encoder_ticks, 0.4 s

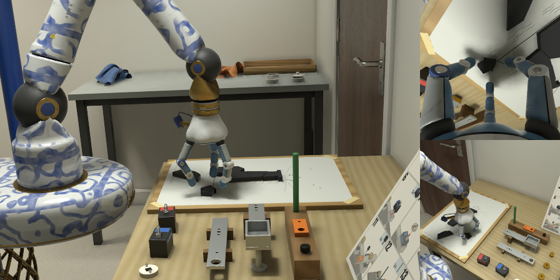R joints -36 21 -36 128 22 38 -35, 408 28 36, -1 1 -100, 94 33 0, 60, tips 0 -38 147, 33 19 146, -33 19 147. Torso joints 474. Base. Camera 495 -1090 454, -7 96 -28, 100 6 -5
1638,2288,1635,3500,2297,2476,1645,60,0,-38,147,33,19,146,-33,19,147,474,0,0,2048

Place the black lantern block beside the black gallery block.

1652,2304,1651,3509,2317,2453,1628,49,0,-31,147,29,17,147,-28,16,147,474,0,0,2048
